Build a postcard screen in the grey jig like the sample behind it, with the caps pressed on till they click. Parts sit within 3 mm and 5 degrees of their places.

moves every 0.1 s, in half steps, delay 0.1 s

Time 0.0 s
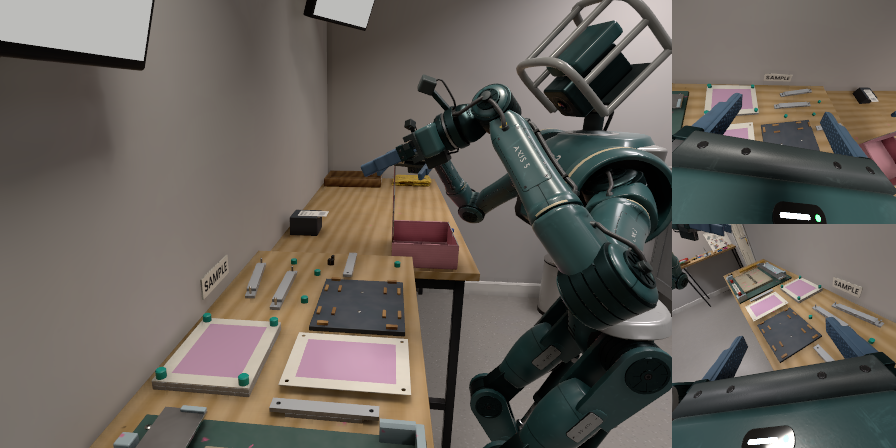C516 R547555541450535421415500553110e619593604 L523533448422545543545493589110e587557371

hold
R504494499502500498500
R511486494505498497500
R524468488509494495500
R537448482515490492500
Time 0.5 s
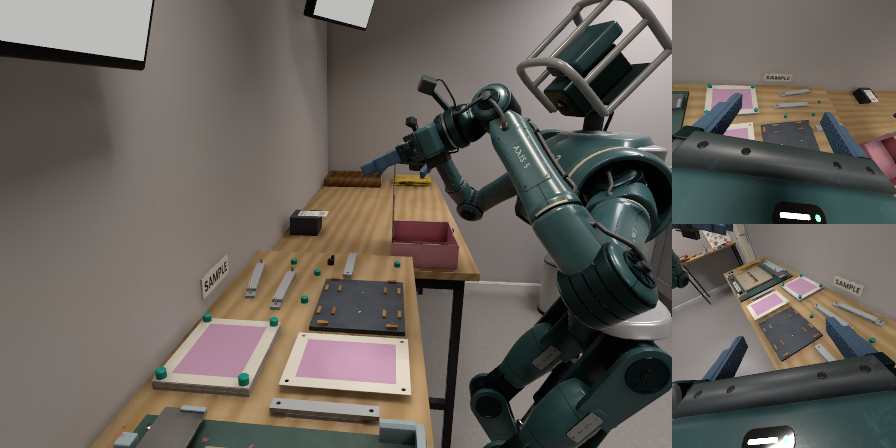C516 R549552540452539421414500552110e616589605 L523533448422545543545493589110e587557371

R553432474520488489500
R562426467525486486500
R568428464527484484500
R572434465529482486500
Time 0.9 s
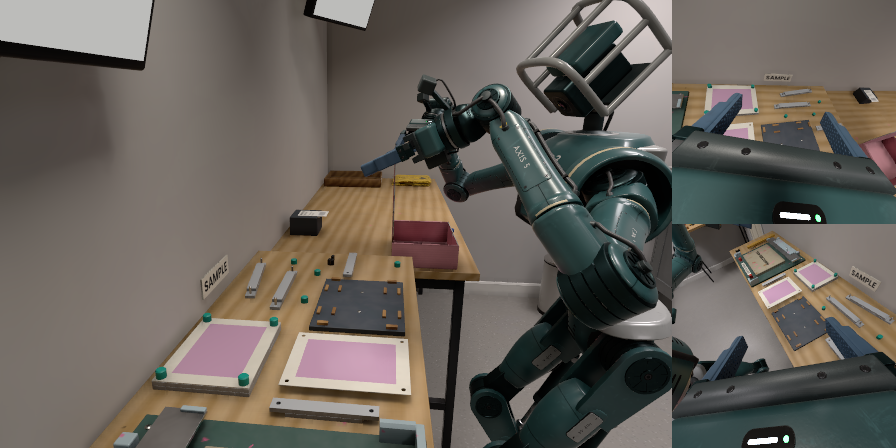C516 R562537533465556425410500543110e603570607 L523533448422545543545493589110e587557371

R575444463530480487500e447390488
R575452463530480487500e465382490
R570464467530482489500e483390493 Le500502500
R566474470526484492500e488410488
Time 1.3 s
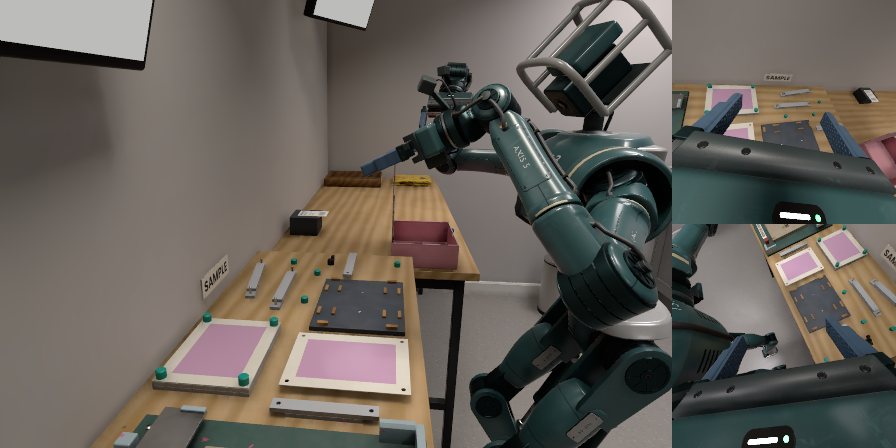C516 R577527526480575436405500530110e595546605 L523533448422545543545493589110e586557371

R550484476519488493500e494428487
R533492483513492496500e499452492
R517496493507494497500e502476498
hold
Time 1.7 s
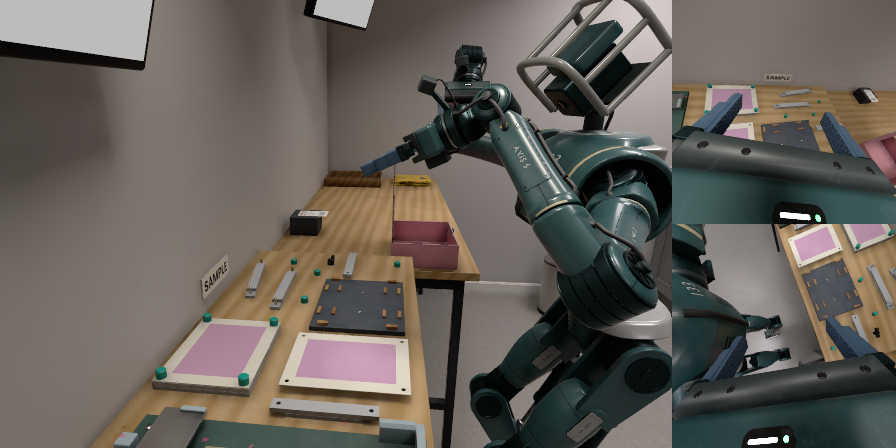C516 R585525522487582444403500523110e595535604 L523533448422545543545493589110e587557371

R500500500500500500500
hold
hold
R500496500 L500496500
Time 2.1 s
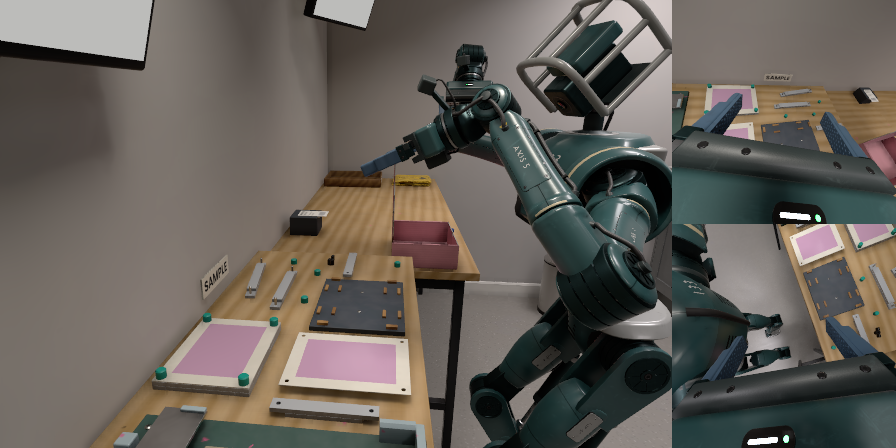C516 R585525522487582444403500523110e595535604 L523533448422545543545493589110e586558371

R500484500e500482500 L500484500e500482498
R500468500e500466500 L500468500e502466498
R500454500e498454500 L500454500e500454500
R500446500e498448498 L500446500e495450503
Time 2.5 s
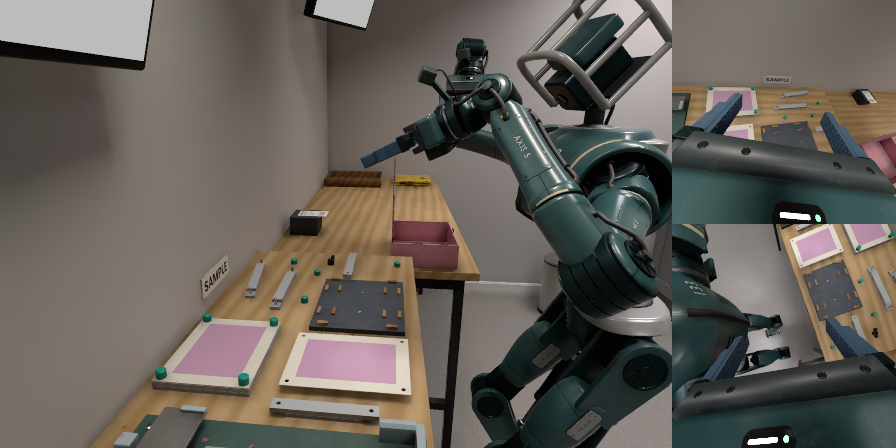C516 R585519522487582444403500523110e595529604 L523527448422545543545493589110e586552371

R500444500e499446496 L500444500e493450503
R500452500e498452498 L500452500e495456503
R500458500e500458500 L500458500e500458500
R500458500e500456500 L500456500e500456500
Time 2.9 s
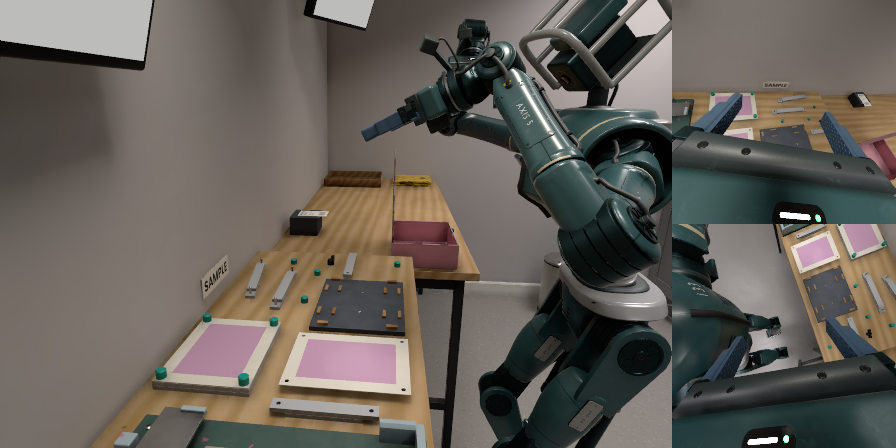C516 R585508522487582444403500523110e595519603 L523516448422545543545493589110e585542372

R500456500e500454500 L500456500e502454498
R500460500e500458500 L500460500e505456497
R500470500e501464504 L500470500e511460494
R500484500e501480504 L500486500e507476495
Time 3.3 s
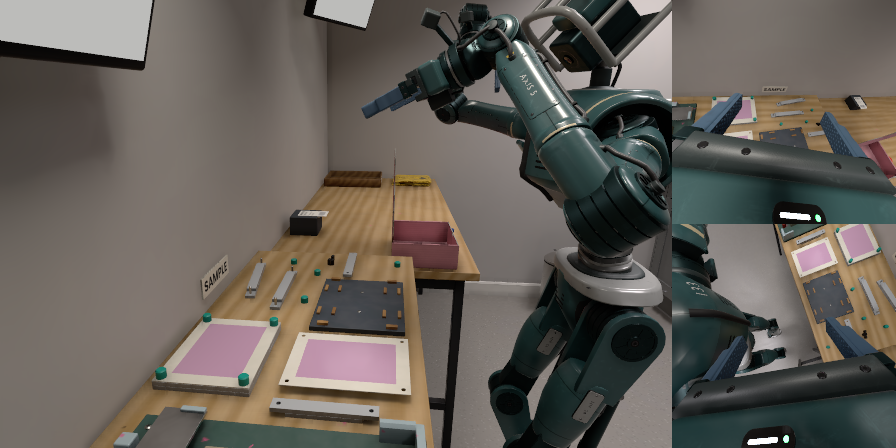C516 R585500522487582444403500523110e595510604 L523508448422545543545493589110e586532371

L500496500
hold
hold
hold
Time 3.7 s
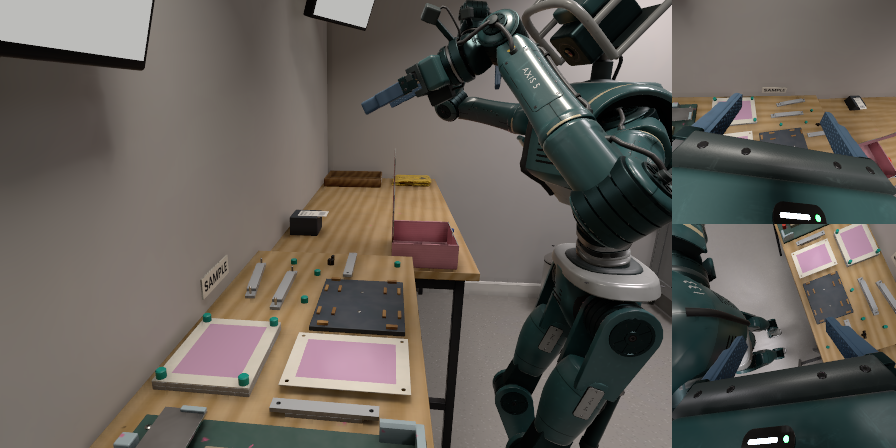C516 R585499522487582444403500523110e595510604 L523507448422545543545493589110e587532371

hold
B501502500
B503506501
B506510501
B510515502
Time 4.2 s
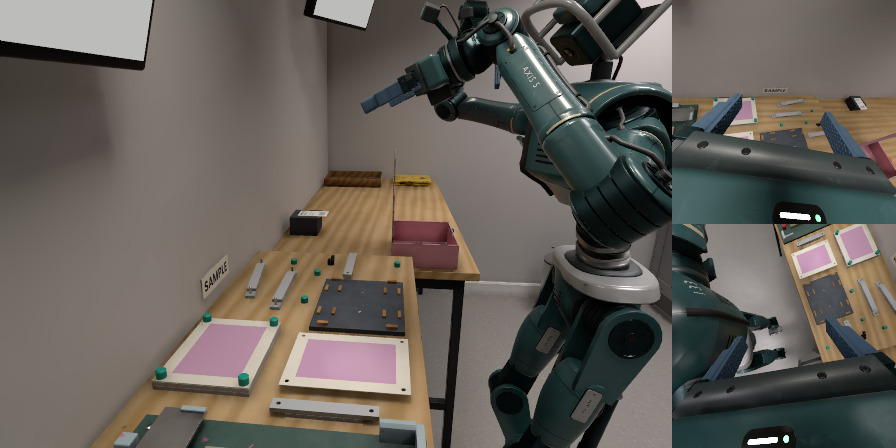C516 R583499520487582444403500523110e593509602 L522507446422545543544493589110e585532369

B513520502
B515525503
B516528503
B518531504
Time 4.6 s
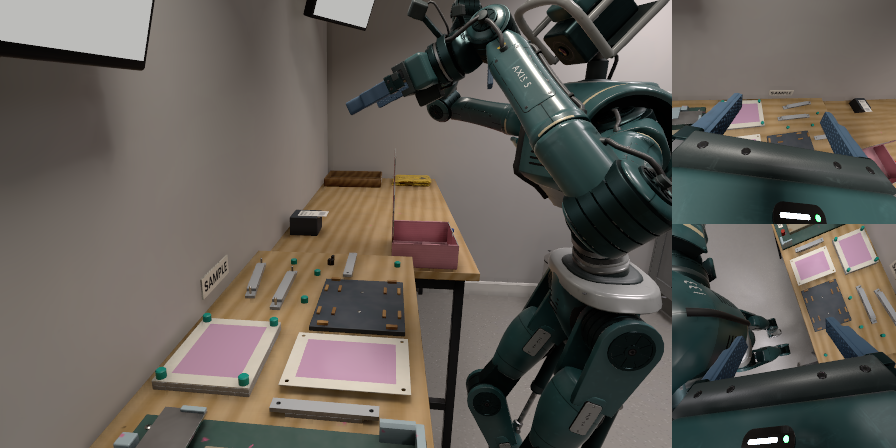C516 R575499511487582444403500522110e585509593 L515507436421545542544493590110e579532360

B520533504
B522536504
B523537504
B523539504
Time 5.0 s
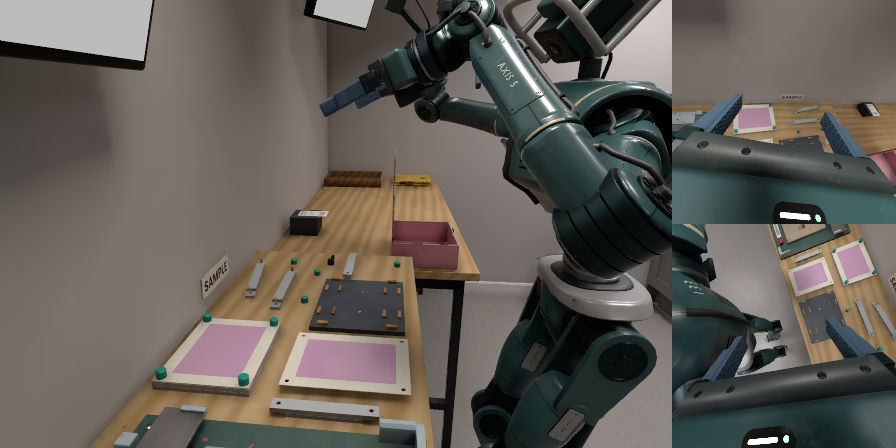C516 R564499497488582444402500521110e572509579 L504507421421545541543493590110e569532346

B523538505
B523538505
B523537505
B522536504
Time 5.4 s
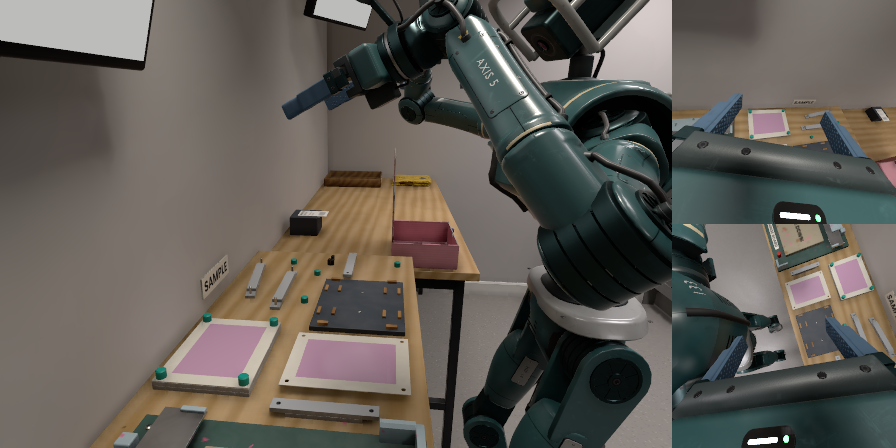C516 R551499481489582444402500520110e559509563 L493507405420545540541493591110e559532330

B521534504
B519531503
B517528503
B514525503
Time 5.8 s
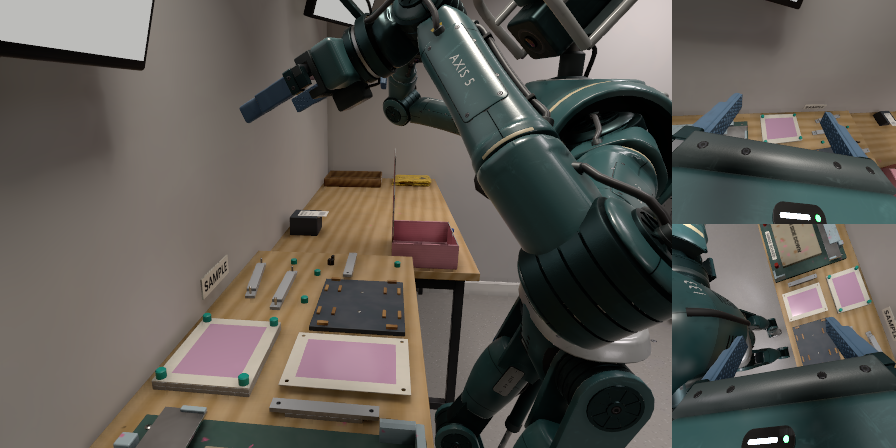C516 R541499468489582444402500519110e547509551 L483507391420545539541493591110e550532318

B512521503
B510516502
B507511501
B504506500
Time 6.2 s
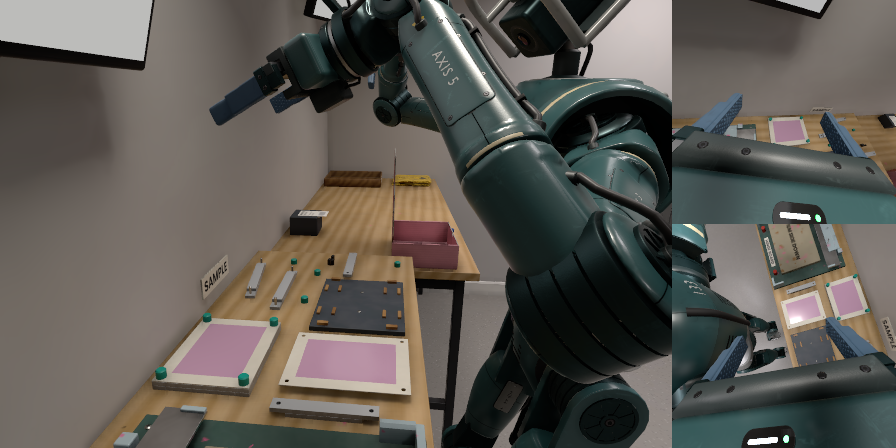C516 R535499461490582444402500518110e541509543 L478507384420545539540493591110e545532310

hold
hold
hold
hold
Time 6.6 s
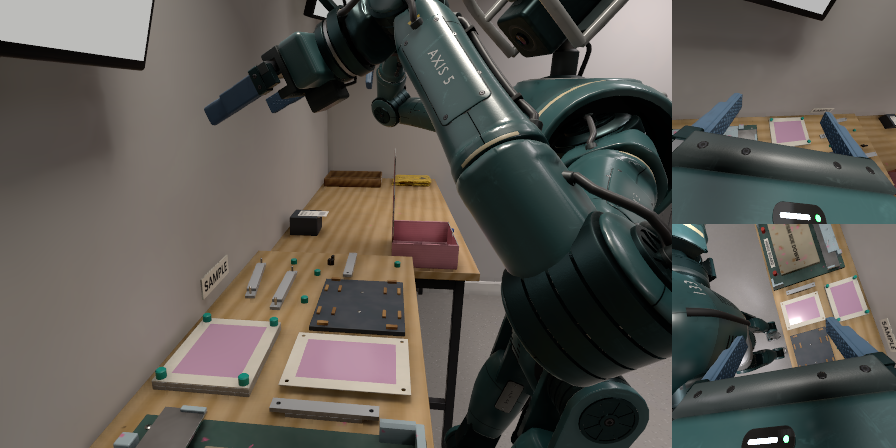C516 R535499461490582443402500518110e541509543 L478507384420545539540493591110e545532310

hold
R491508503500500500460
R479520507502500500460
R459540514502498498460
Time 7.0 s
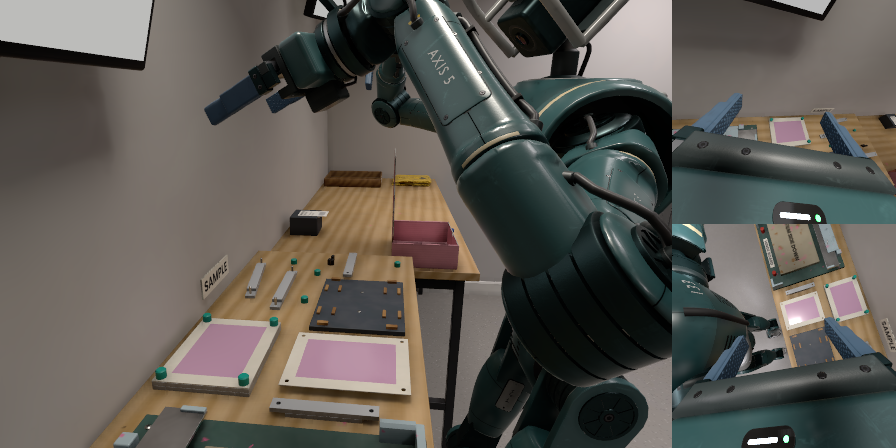C516 R534501462490582444402500518098e541511544 L478507384420545539540493591110e545532310

R442556519504498499460
R429570523504498499460
R423574526504498499460
R423578528504500499466
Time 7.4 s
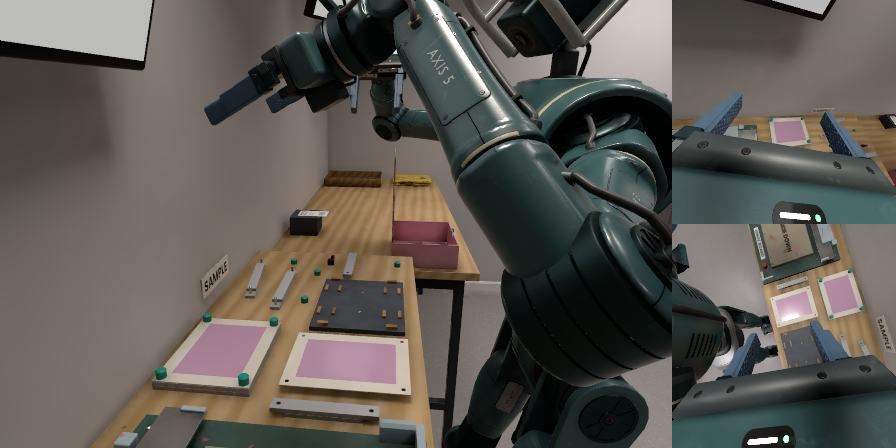C516 R520514466492584446401501516062e542522546 L478507384420545539540493591110e545532310

R423580528506500501500
R427582529506498501500
R428584531506498501500
R430586533506498499500
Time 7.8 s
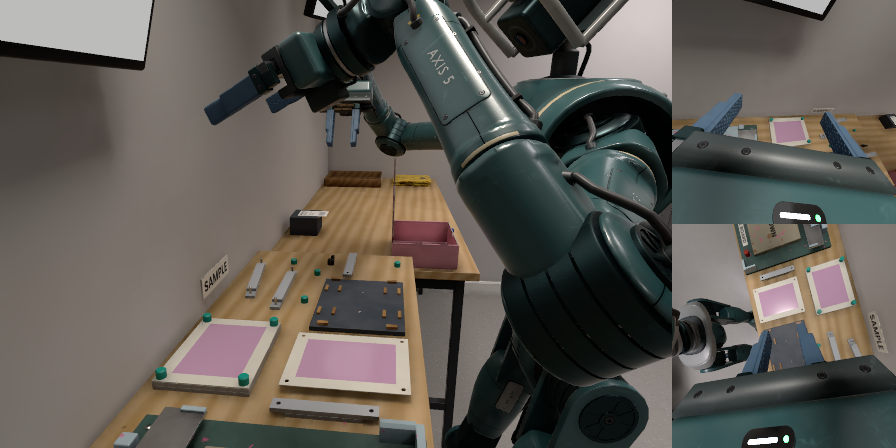C516 R504532472493586449401501515037e545532547 L478507384420545539540493591110e545532310

R434586534506500499500
R436588532506500501500
R440590535506498501500
R444592536508498501500
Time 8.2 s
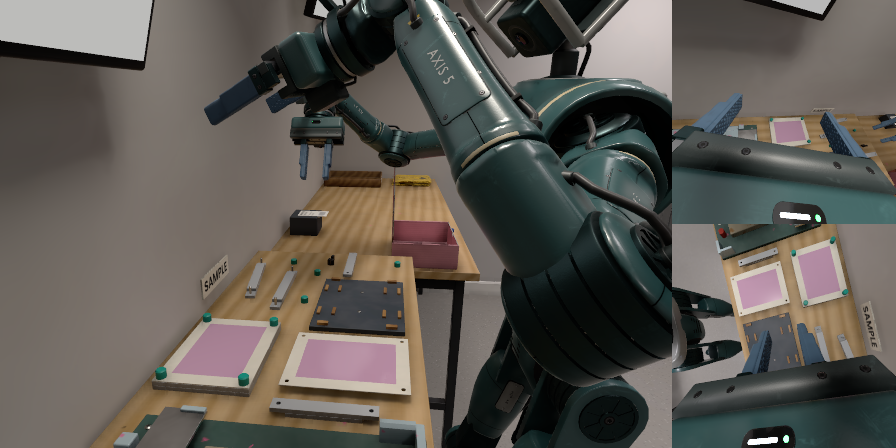C516 R491551479495588452401501513037e546539546 L478507384420545539540493591110e545532310

R446592536508498501500
R450596536506498501500
R453598539506500501500
R459598540508500501500
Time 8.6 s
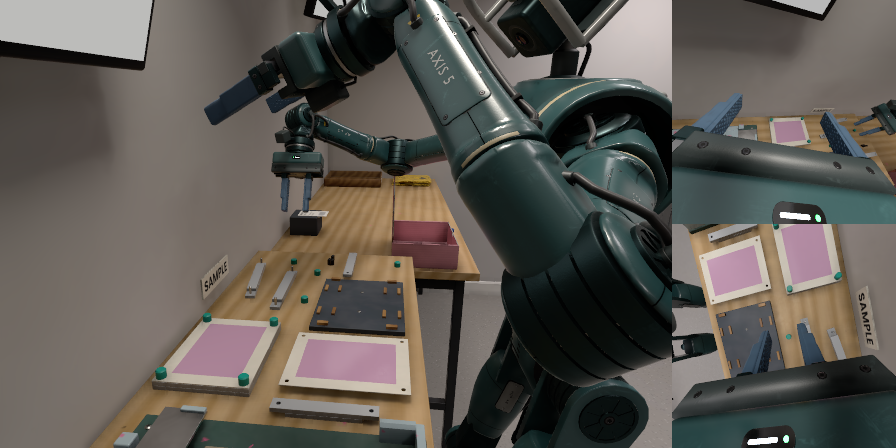C516 R480571487496590456401501512037e547544545 L478507384420545539540493591110e545532310

R463600541508498499500
R469600542508498499500
R475600543508498501500
R481594542508498501500
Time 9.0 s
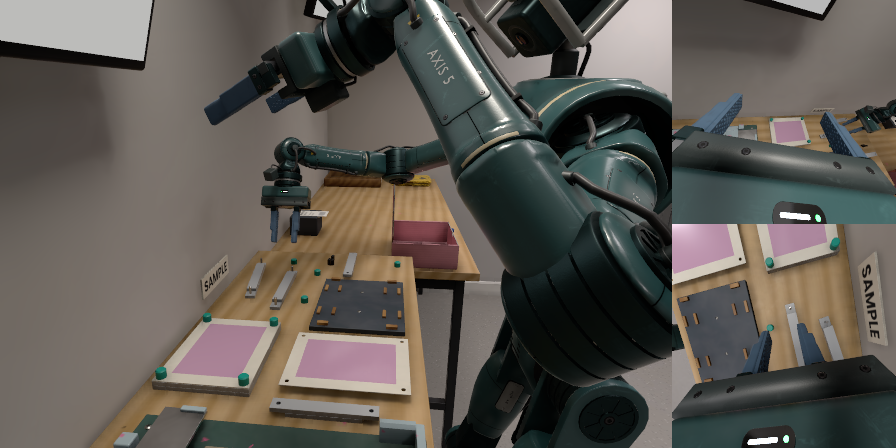C516 R474592495497592461400501510037e547549542 L478507384420545539540493591110e545532310

R484586536
R490562527504500501500
R494538515504500501500
R497516508
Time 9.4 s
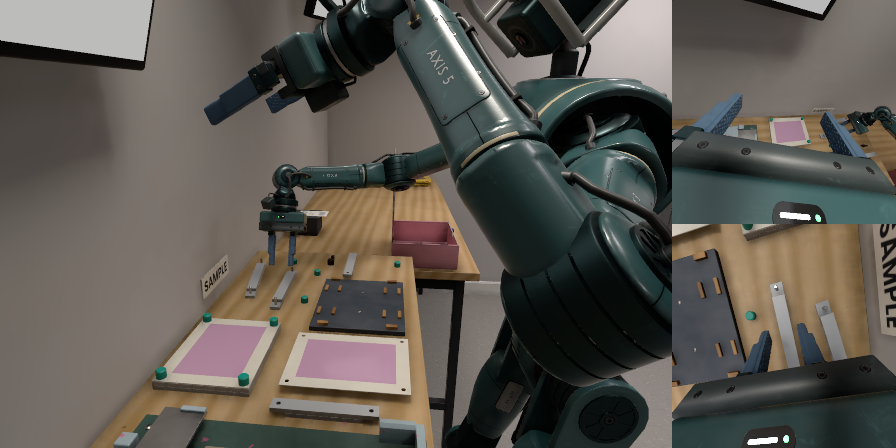C516 R472606501497593464400501509037e546553540 L478507384420545539540493591110e545532310

hold
R500500502
hold
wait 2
R500512498
